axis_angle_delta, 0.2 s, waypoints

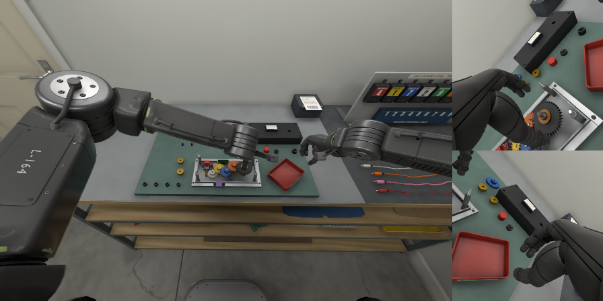R 480 -263 128, 0 0 -100, 99 16 0, 25, tips 12 21 105, 20 58 106, 5 58 105, -8 34 56, -18 33 50. L 486 -65 112, 0 0 -100, -98 18 0, 67, tips 12 1 104, 20 -79 105, 6 -79 105, -8 -34 55, -18 -33 50. Base. Head 0 49. Camera 132 -2 561, 66 0 -75, 0 -100 0

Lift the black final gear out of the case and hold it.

right position: 0.0 0.0 0.0; gripper: 2.5; thumb: 0.0 0.0 0.0; index: 0.0 0.0 0.0; middle: 0.0 0.1 0.0; ring: 0.0 0.0 -0.1; little: 0.0 0.0 0.0
left position: 0.0 0.0 -0.5; gripper: 6.7; thumb: 0.0 0.0 0.0; index: 0.0 0.0 0.0; middle: 0.0 0.0 0.0; ring: 0.0 0.0 0.0; little: 0.0 0.0 0.0
base: 0.0 0.0 0.0
head: -0.1 0.0
